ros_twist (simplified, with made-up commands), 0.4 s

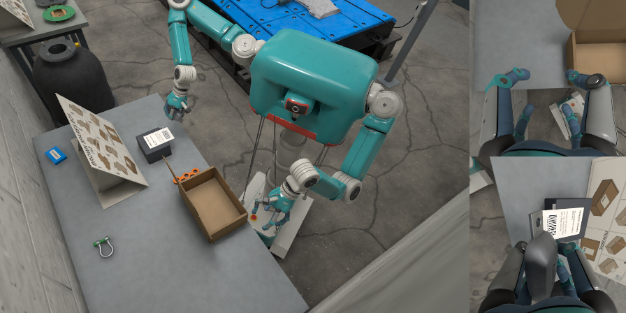R 308 -463 999, 35 -17 -92, 27 -92 27, 0, tips 0 -5 119, 4 0 118, 0 5 118, -5 0 119. L 519 100 1038, 43 -24 -87, 21 -91 36, 73, tips 0 43 123, 44 0 123, 0 -43 123, -43 0 123. Base. Camera 965 198 1953, -53 -28 -80, -52 85 5

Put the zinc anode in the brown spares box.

right_twist: {linear: {x: 0.120, y: 0.180, z: 0.019}, angular: {x: 0.00, y: 0.00, z: 0.00}}
right_gripper: {position: 0.000}
right_thumb: {thumb_x: 0.000, thumb_y: 0.000, thumb_z: 0.003}
right_index: {index_x: -0.003, index_y: 0.000, index_z: -0.002}
right_middle: {middle_x: 0.000, middle_y: 0.000, middle_z: 0.000}
right_ring: {ring_x: -0.003, ring_y: 0.000, ring_z: 0.003}
left_twist: {linear: {x: 0.000, y: 0.000, z: 0.000}, angular: {x: 0.00, y: 0.00, z: 0.00}}
left_gripper: {position: 0.073}
left_thumb: {thumb_x: 0.000, thumb_y: 0.000, thumb_z: 0.000}
left_index: {index_x: 0.000, index_y: 0.000, index_z: 0.000}
left_middle: {middle_x: 0.000, middle_y: 0.000, middle_z: 0.000}
left_ring: {ring_x: 0.000, ring_y: 0.000, ring_z: 0.000}
cmd_vel: {linear: {x: 0.000, y: 0.000}, angular: {z: 0.000}}
